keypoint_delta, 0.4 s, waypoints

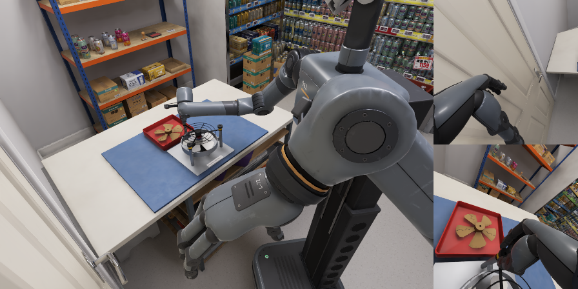R -216 780 1122, -1 100 -1, -22 1 98, 17, tips 16 28 124, 25 60 125, 6 62 124, -14 42 56. L 7 331 187, 0 100 0, 99 0 13, 96, tips 17 13 122, 29 -106 123, 6 -107 125, -18 -107 121. Base. Camera 946, -3 65 76, 100 5 0

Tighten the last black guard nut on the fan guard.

R501498499485501520517500489t501510497i500496498m500497499r500500501 L500500501 B500500500
